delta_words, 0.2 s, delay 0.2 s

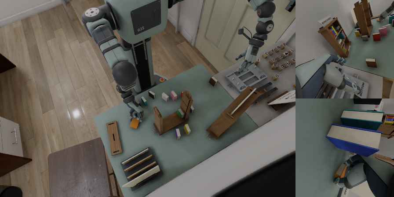R -144 880 317, -22 67 -71, 96 0 -29, 24, tips 13 13 104, 13 62 105, 5 37 59, -8 34 53. L 417 751 565, -30 95 3, 13 1 99, 75, tips 13 5 105, 20 -83 105, 5 -84 105, -8 -34 55. Base. Camera 891, -8 89 46, 100 9 0

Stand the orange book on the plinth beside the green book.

R right 14 up 23 away 7 tipaway 4 cw 4 tipright 4 close 15t501514498i502487497m500500496r500500497 L open 1t500500500i499500500m499500500r500500500 B500500500
